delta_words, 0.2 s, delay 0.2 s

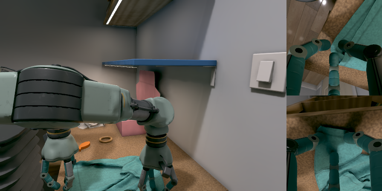R 38 369 476, 0 100 0, -96 0 29, 36, tips 0 -26 146, 23 13 147, -23 13 146. L -231 343 469, 0 100 0, 20 0 98, 17, tips 0 16 146, 14 -8 147, -14 -9 147. Base. Camera 385, 0 17 99, 100 -1 0

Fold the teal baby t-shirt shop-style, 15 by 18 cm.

R down 2 tipaway 0 open 2t500500500i502500500m499501500 L right 19 up 26 away 26 tipnear 3 ccw 6 tipright 5 open 11t500507500i506497500m495498500 B500500500
